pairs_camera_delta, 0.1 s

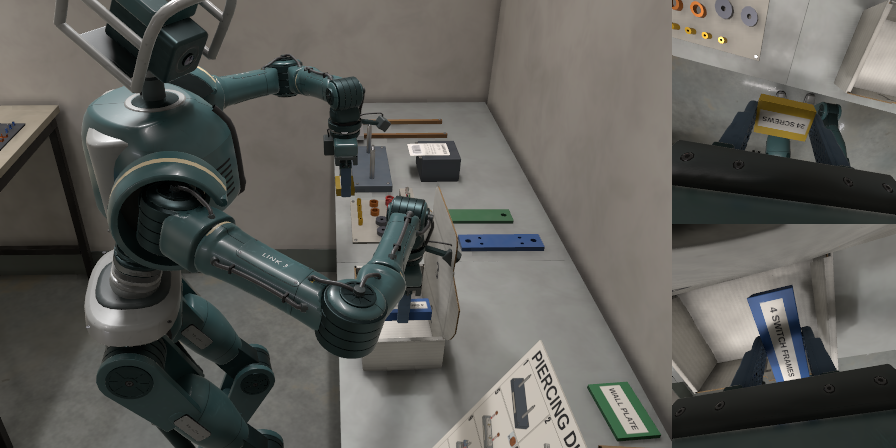R 124 159 1200, 0 84 55, 5 55 -84, 42. L 20 -89 1386, 1 84 55, 4 54 -84, 59. Base. Camera 889, 0 -84 -55

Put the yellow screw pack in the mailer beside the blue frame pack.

R: position x=-1 y=+34 z=+22 rotation rx=+0.1 ry=+0.1 rz=-0.2 grip=-2 | L: position x=+0 y=+0 z=+0 rotation rx=+0.1 ry=+0.1 rz=+0.0 grip=-2 | base forward=+0 left=+0 turn_left=+0.0
